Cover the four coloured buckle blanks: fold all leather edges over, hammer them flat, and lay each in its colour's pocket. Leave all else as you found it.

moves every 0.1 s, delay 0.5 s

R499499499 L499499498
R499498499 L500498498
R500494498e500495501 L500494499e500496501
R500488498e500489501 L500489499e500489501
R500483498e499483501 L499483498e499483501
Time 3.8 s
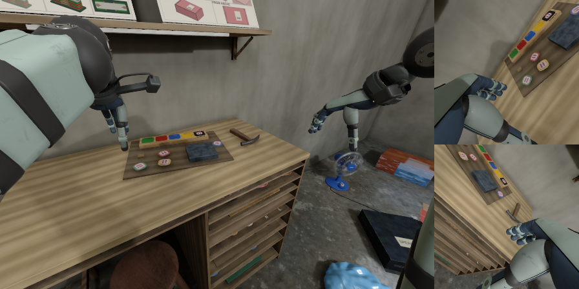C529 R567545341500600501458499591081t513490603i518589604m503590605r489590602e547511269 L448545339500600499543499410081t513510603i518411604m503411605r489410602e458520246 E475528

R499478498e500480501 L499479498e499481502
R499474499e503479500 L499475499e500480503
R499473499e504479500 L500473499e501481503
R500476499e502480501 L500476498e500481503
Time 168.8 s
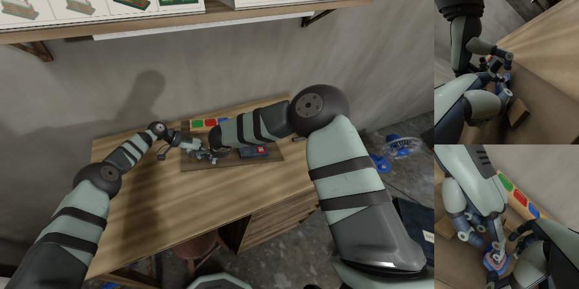C548 R497640364491599508507493599036t513506594i513573594m505536563r492534555e542548309 L483648362528596497404528496000t527435579i525399597m505466554r492468549e436588298 E492548

R501500500 Li498523510
Li497524510
Li497525510
Li497526510
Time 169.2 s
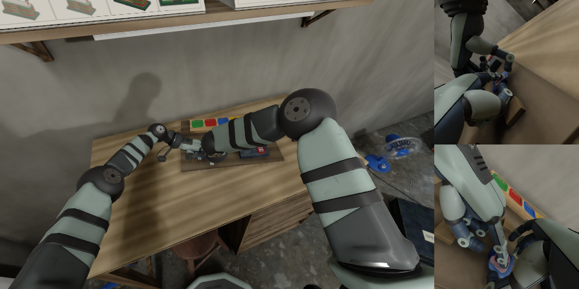C548 R497641364492599514514488598036t513506594i513573594m505536563r492534555e539549309 L483649362530595498405530496000t527434579i526394595m505466554r492468549e437591298 E492548

Li497528510
Li496529510
Li496531510
Li496532510
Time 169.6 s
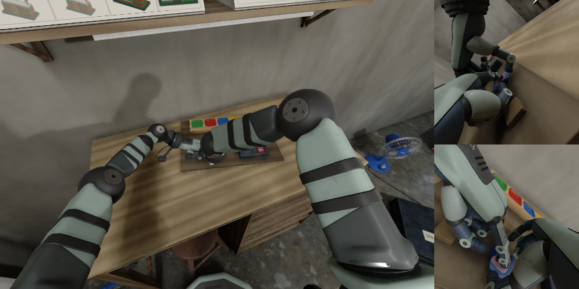C548 R496641364492599513513488598036t513506594i513573594m505536563r492534555e538549309 L484649362531595498405531496000t527434579i526396596m505466554r492468549e437591298 E492548

Li496533509
Li496532509
Li496534509
Li496535509
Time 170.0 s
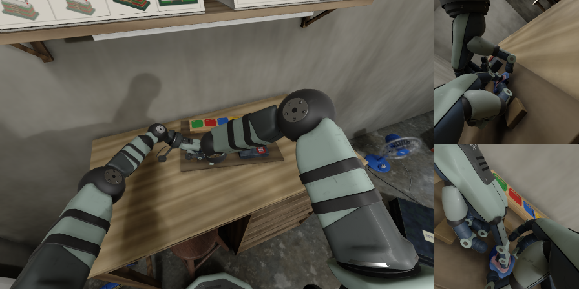C548 R496641364492599513513488598036t513506594i513573594m505536563r492534555e538549309 L484649362531595498405531496000t527434579i525397597m505466554r492468549e436591298 E492548

Li496536508
Li496537508
Li496538508
R501501500 Li495539507
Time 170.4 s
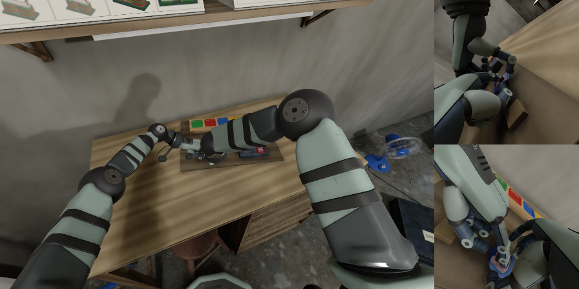C548 R496641364492599513513488598036t513506594i513573594m505536563r492534555e538549309 L484649363531595498405531496000t527434579i525399598m505466554r492468549e436591299 E492548

R503503500
R504506500
R503507500 Li496538507
R502506502
